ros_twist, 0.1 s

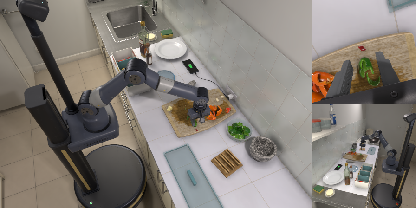R 581 -261 106, 0 0 -100, -100 4 0, 40. Base. Camera 118 -925 1226, 21 60 -77, 93 -37 -4

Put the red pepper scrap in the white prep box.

twist: {linear: {x: 0.016, y: 0.008, z: -0.100}, angular: {x: 0.00, y: -0.03, z: 1.05}}
gripper: {position: 0.038}
cmd_vel: {linear: {x: 0.000, y: 0.000}, angular: {z: 0.00}}
